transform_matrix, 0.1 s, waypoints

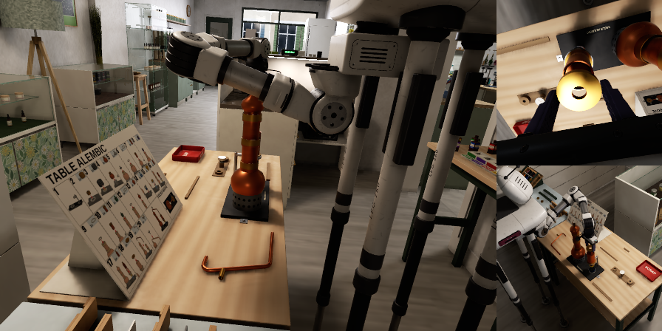R 433 -318 279, 0 0 -100, 0 100 0, 59. Base. Camera 387 799 511, 4 -94 -35, -100 -7 6
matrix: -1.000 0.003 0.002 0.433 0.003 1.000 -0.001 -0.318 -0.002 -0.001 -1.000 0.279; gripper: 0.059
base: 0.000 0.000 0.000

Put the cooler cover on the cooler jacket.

matrix: -1.000 0.009 0.008 0.432 0.009 1.000 -0.001 -0.317 -0.008 -0.001 -1.000 0.278; gripper: 0.053
